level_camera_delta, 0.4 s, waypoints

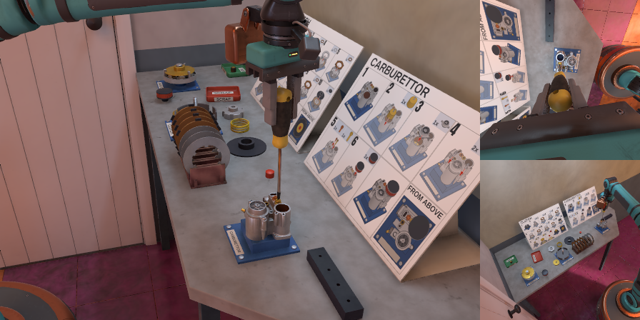R 67 318 704, 0 100 0, -84 0 -54, 33. Camera 581, 0 50 87, 100 0 0

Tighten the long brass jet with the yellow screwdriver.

R500504500500499500490
